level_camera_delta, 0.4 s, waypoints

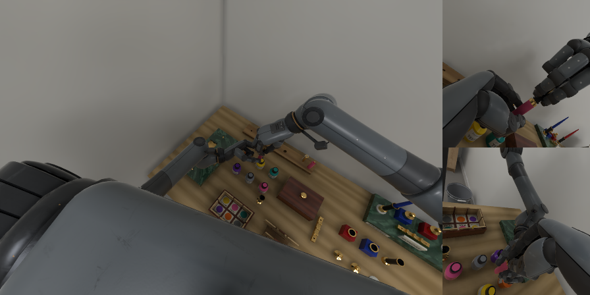R 151 526 289, 0 100 0, -100 0 -3, 0, tips 17 39 124, 24 54 124, 6 57 125, -14 43 56. L 145 586 295, 86 1 -50, -50 1 -86, 9, tips 16 -34 123, 25 -60 124, 6 -59 124, -13 -42 56. Base. Head 20 60. Camera 729, 0 87 50, 100 0 0

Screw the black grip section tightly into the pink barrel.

R501501500499536500500t501514495i500495498m500489494r500499500 L500499500500500500491t503480492i499510496m500509496r500500500 B500500500 E499500
